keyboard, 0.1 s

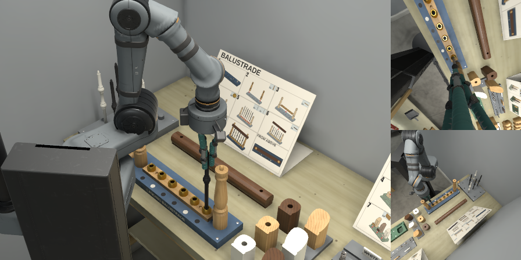R 21 979 1079, 0 100 0, 45 0 89, 10. Base. Camera 2083, -1 63 78, 100 1 0

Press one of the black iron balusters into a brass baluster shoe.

> a1 f6 x10
